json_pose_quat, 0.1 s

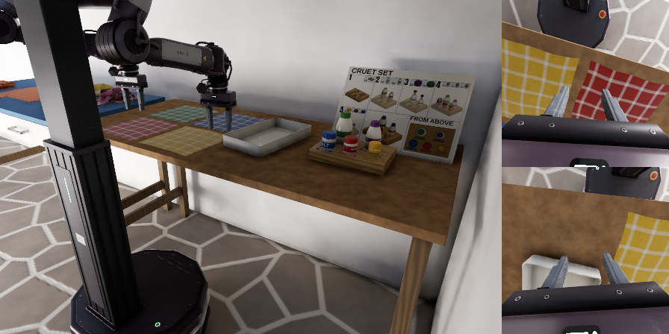R 260 -227 902, 0 0 -100, -20 98 0, 58. L 208 147 932, 0 0 -100, -20 98 0, 54. Base. Camera -568 -924 1232, 75 52 -41, 56 -83 -1
{"right": {"position": [0.260, -0.227, 0.902], "rotation": [0.001, 0.100, -0.995, 0.000], "gripper": 0.058}, "left": {"position": [0.208, 0.147, 0.932], "rotation": [0.001, -0.102, 0.995, 0.001], "gripper": 0.054}, "base": [0.000, 0.000, 0.000]}

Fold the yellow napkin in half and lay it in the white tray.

{"right": {"position": [0.260, -0.224, 0.903], "rotation": [0.001, 0.107, -0.994, 0.000]}, "left": {"position": [0.209, 0.148, 0.931], "rotation": [0.000, -0.093, 0.996, 0.001]}}
